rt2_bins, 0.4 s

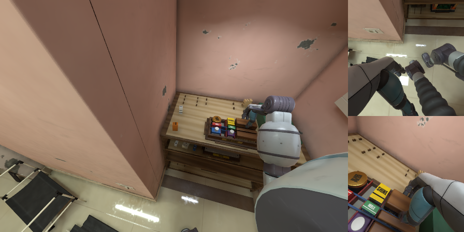R 466 -636 865, -8 7 -99, 81 -57 -11, 51, tips 21 23 153, 34 94 154, 9 94 154. L 74 144 673, -78 -5 -63, -63 -3 78, 119, tips 21 14 152, 30 -130 154, 6 -130 154. Base. Camera 169 -28 1477, 62 -24 -75, -36 -93 0

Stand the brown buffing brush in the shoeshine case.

0 129 126 122 132 134 128 175 127 114 131 128 135 129 128 135 130 128 128 128 128 128 128 0 128 128 128 128 128 128 128 128 128 128 128 128
